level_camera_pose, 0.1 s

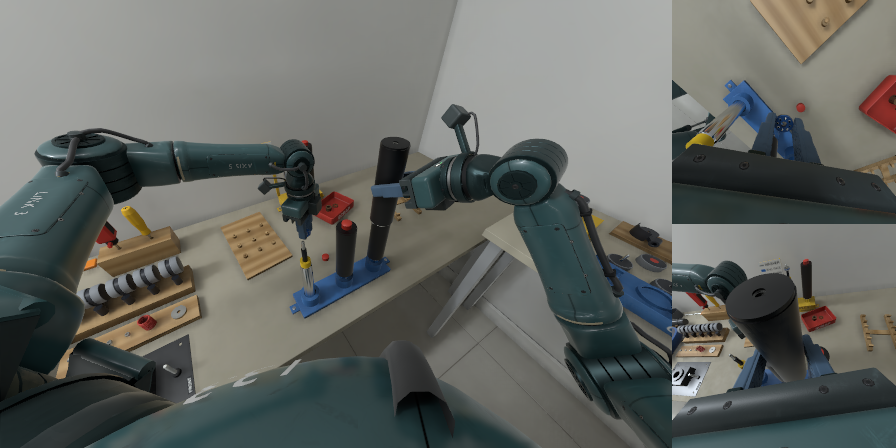R 100 241 363, -58 50 64, 74 0 67, 49. L -82 426 425, 0 100 0, 34 0 94, 24. Base. Head 15 43. Camera 599, 0 69 73, 100 0 0
R525560341442550564574500567049 L480607356500600500534500594024 B500500500 E500500

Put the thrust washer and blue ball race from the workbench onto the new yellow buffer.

R525560341442550564574500567039 L480595356500600500547500588000 E499500
